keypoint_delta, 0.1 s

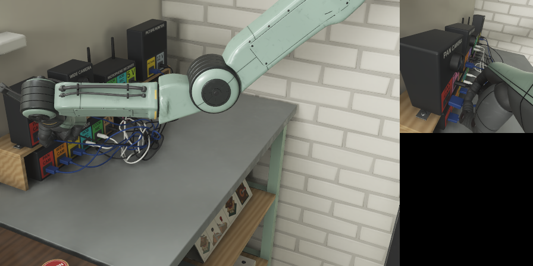R -349 581 1062, -38 89 26, 47 -5 88, 0, tips 22 51 126, 25 66 130, 8 54 76, -13 52 67. Base. Camera 707, 1 46 89, 100 -2 0

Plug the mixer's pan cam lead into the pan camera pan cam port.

R497499501499500500499500500t503513493i504484490m500500500r500499502 B500500500
